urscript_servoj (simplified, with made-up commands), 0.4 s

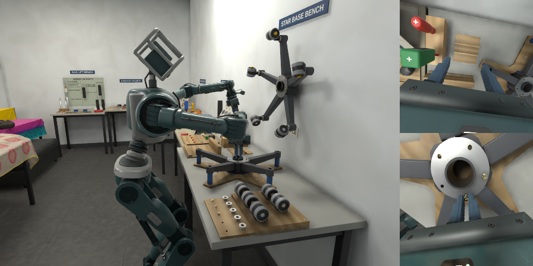R joints 82 26 -89 97 -97 89 -3, 453 -72 95, 1 0 -100, 96 -29 0, 10. L joints 106 52 -95 84 -89 84 -151, 569 320 249, 27 -1 -96, -5 -100 0, 66. Torso joints 343. Base. Camera 53 -1190 500, 17 96 -23, 99 -17 0
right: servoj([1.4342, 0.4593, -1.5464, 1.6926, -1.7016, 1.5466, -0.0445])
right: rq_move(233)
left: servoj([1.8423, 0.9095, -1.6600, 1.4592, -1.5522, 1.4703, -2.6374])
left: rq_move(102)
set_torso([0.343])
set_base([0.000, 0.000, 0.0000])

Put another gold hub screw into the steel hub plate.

right: servoj([1.4201, 0.4571, -1.5564, 1.6881, -1.7164, 1.5314, -0.0449])
right: rq_move(255)
